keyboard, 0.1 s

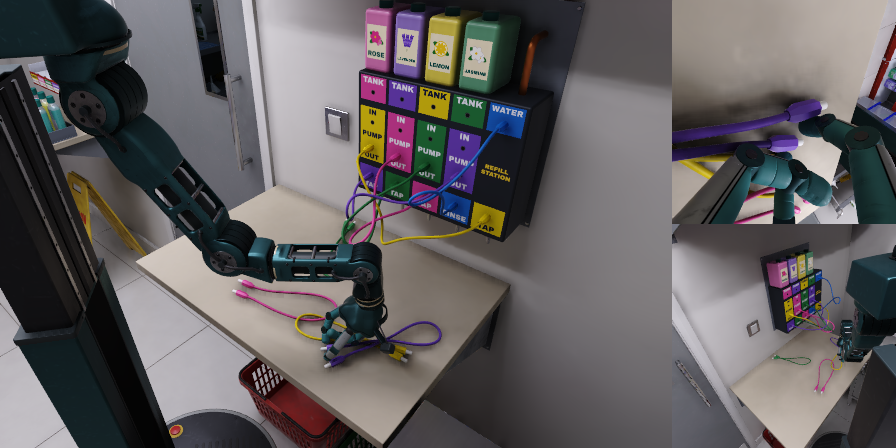R -24 805 701, -54 84 -5, -84 -54 -8, 37, tips 0 29 106, 22 13 152, -23 13 152. Base. Camera 1713, -1 56 83, 100 2 0

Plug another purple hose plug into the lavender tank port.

> d6 w1 x1 index 1 0 0
